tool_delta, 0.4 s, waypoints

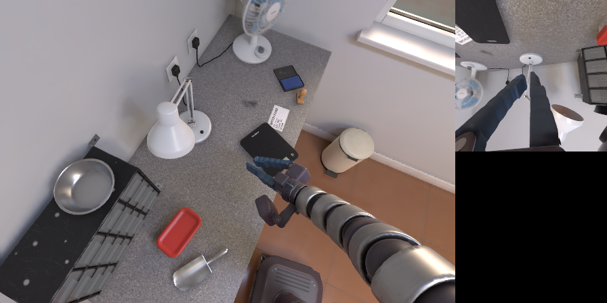R 117 743 258, -53 60 60, -66 15 -73, 11. Camera 1874, 5 92 38, 100 -5 0

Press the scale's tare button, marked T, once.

R565423505518501521497
